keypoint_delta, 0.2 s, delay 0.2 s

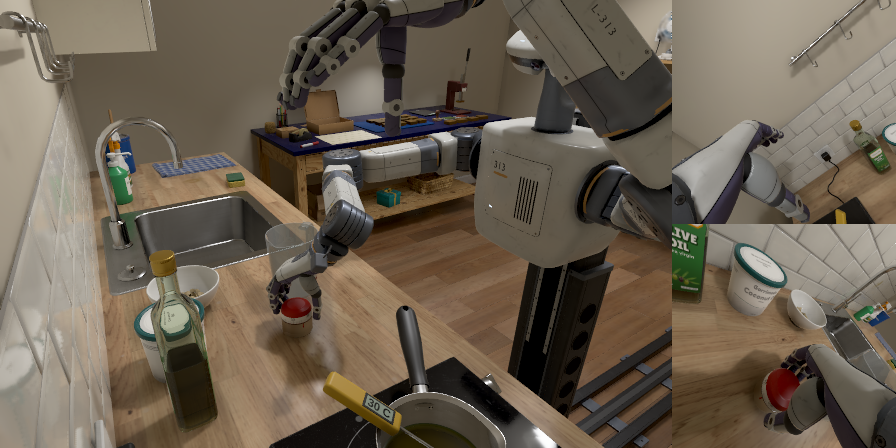R -89 506 694, 0 100 0, -95 0 31, 69, tips 15 5 125, 22 89 126, 4 90 126, -12 83 122, -27 88 109. L 8 68 412, -30 94 -15, 85 34 41, 96, tips 15 12 123, 21 -106 124, 4 -106 125, -13 -107 122, -28 -104 102. Base. Camera 554, -1 42 91, 100 2 0

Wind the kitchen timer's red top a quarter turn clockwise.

R501450500509499496491499503t500495500i499505500m500503500r500511500l500506498 L501500500 B500500500
